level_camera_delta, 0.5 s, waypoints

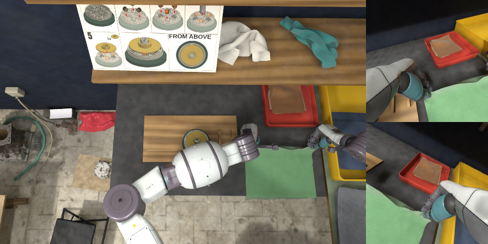R 574 1125 195, -14 95 -28, 0 28 96, 0, tips 20 54 153, 33 64 155, 6 65 153. L 314 1123 200, 35 90 -27, 1 -29 -96, 0, tips 20 -49 154, 31 -61 154, 5 -60 154. Base. Camera 1209, 0 97 26, 100 0 0

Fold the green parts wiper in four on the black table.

R498502436520500499501t503520492i497484493m500495498 L498502439520500500500t504475491i498515494m501507496 B500500500
